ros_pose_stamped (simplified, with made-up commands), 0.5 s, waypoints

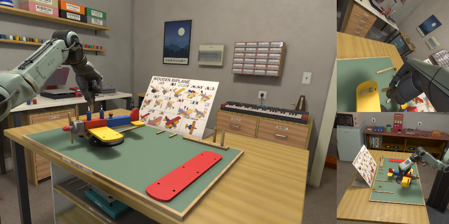R 459 -325 165, -11 -19 -98, 88 -47 0, 0, tips 21 41 149, 22 67 150, 8 54 76, -14 52 68. Base. Camera -495 -254 332, 89 -40 -22, -40 -91 5
pose: {position: {x: 0.4590, y: -0.3253, z: 0.1649}, orientation: {x: 0.852, y: 0.512, z: -0.096, w: 0.057}}
gripper: {position: 0.0001}
thumb: {thumb_x: 0.0207, thumb_y: 0.0415, thumb_z: 0.1486}
index: {index_x: 0.0219, index_y: 0.0673, index_z: 0.1503}
middle: {middle_x: 0.0085, middle_y: 0.0541, middle_z: 0.0757}
ring: {ring_x: -0.0136, ring_y: 0.0520, ring_z: 0.0676}
base: {forward: 0.0000, left: 0.0000, turn_left: 0.000}

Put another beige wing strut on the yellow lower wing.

pose: {position: {x: 0.4688, y: -0.3141, z: 0.1450}, orientation: {x: 0.849, y: 0.518, z: -0.090, w: 0.053}}
gripper: {position: 0.0000}
thumb: {thumb_x: 0.0232, thumb_y: 0.0527, thumb_z: 0.1455}
index: {index_x: 0.0237, index_y: 0.0562, index_z: 0.1467}
middle: {middle_x: 0.0085, middle_y: 0.0536, middle_z: 0.0758}
ring: {ring_x: -0.0136, ring_y: 0.0514, ring_z: 0.0675}
base: {forward: -0.0002, left: 0.0000, turn_left: 0.000}
